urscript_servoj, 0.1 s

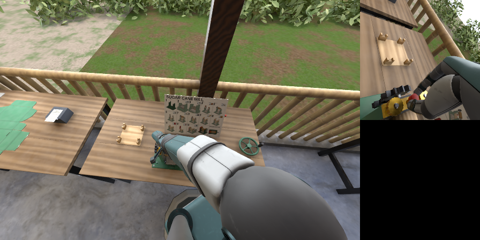R joints -94 24 122 -4 0, 9 512 983, 0 1 -100, -6 100 1, 3, tips 15 33 124, 16 59 125, 7 45 63. Torso joints 690. Base. Head 60 57. Camera -25 234 1628, 27 47 -84, 86 -50 0
servoj([-1.6403, 0.4258, 2.1366, -0.0723, 0.0056])
rq_move(246)
set_thumb([0.015, 0.033, 0.124])
set_index([0.016, 0.059, 0.125])
set_middle([0.007, 0.045, 0.063])
set_torso([0.690])
set_base([0.000, 0.000, 0.0000])
set_head([1.0451, 0.9994])

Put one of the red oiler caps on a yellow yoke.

servoj([-1.6391, 0.4361, 2.1371, -0.0826, 0.0047])
rq_move(255)
set_thumb([0.016, 0.041, 0.122])
set_index([0.017, 0.052, 0.123])
set_middle([0.007, 0.045, 0.062])
set_base([0.000, 0.000, -0.0006])
set_head([1.0436, 0.9994])
